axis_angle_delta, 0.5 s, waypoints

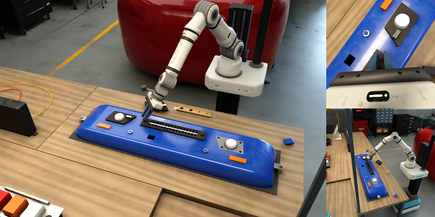R 653 -305 119, 35 -44 -83, -78 -63 0, 16. Base. Camera 1667 212 1060, -73 -30 -62, -36 93 -2

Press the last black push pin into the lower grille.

position: 0.0 0.0 -1.4; gripper: 0.7
base: 0.0 0.0 0.0
